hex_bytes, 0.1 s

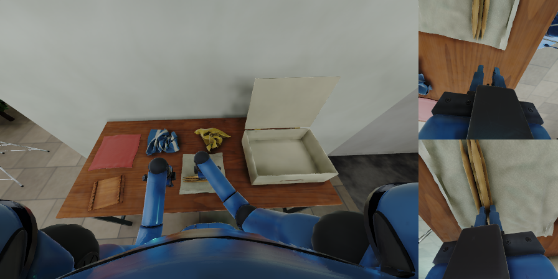R -38 828 332, 0 100 0, -4 0 100, 11. L -212 759 270, 0 100 5, 5 5 -100, 23. Base. Camera 858, 0 80 60, 100 0 0

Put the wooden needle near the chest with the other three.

800802808800800800E92800800800800800800C20800800800
